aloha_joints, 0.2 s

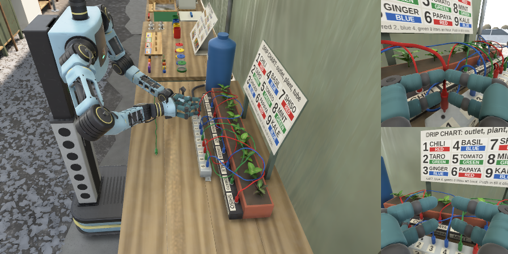R joints 42 68 -90 126 121 56 28, 498 -190 221, 97 24 -1, 24 -97 1, 17, tips 19 -16 109, 19 17 109, -19 17 109, -19 -17 109. L joints 14 5 -43 69 17 14 88, 563 -69 102, 79 -61 1, -61 -79 0, 0, tips 19 7 109, 19 -6 109, -19 -11 108, -19 12 108. Torso joints 790. Base. Camera 371 -1200 926, 10 77 -63, 99 -10 3
[0.249, 0.094, -0.757, 1.208, 0.288, 0.251, 1.529, 0.00, 0.019, 0.007, 0.109, 0.019, -0.006, 0.109, -0.019, -0.011, 0.108, -0.019, 0.012, 0.108, 0.733, 1.196, -1.566, 2.192, 2.108, 0.979, 0.484, 0.15, 0.019, -0.016, 0.109, 0.019, 0.017, 0.109, -0.019, 0.017, 0.109, -0.019, -0.017, 0.109, 0.790, 0.000, 0.000, 0.000]

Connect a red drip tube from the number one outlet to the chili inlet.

[0.251, 0.095, -0.758, 1.204, 0.290, 0.252, 1.531, 0.00, 0.019, 0.002, 0.106, 0.019, 0.001, 0.103, -0.019, -0.004, 0.104, -0.019, 0.005, 0.103, 0.730, 1.202, -1.567, 2.192, 2.100, 0.978, 0.492, 0.15, 0.019, -0.016, 0.109, 0.019, 0.017, 0.109, -0.019, 0.017, 0.109, -0.019, -0.017, 0.109, 0.790, 0.000, 0.000, 0.000]
